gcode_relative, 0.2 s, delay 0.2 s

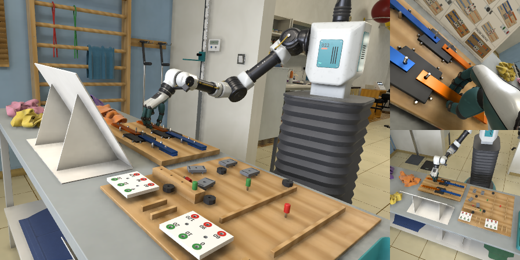R 544 -516 38, 1 -4 -100, 99 -16 2, 22, tips 15 28 124, 24 65 126, 7 65 126, -10 43 56, -22 42 51. Base. Camera 1328 350 315, -75 -61 -24, -64 76 7

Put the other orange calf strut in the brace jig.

G91 G1 X0.0 Y0.0 Z0.0 A0.0 B0.0 C0.0 S33.9
M100 (thumb) 0.0 -1.0 -0.1
M100 (ring) 0.0 -0.3 3.4
M100 (little) 0.9 -1.3 5.2
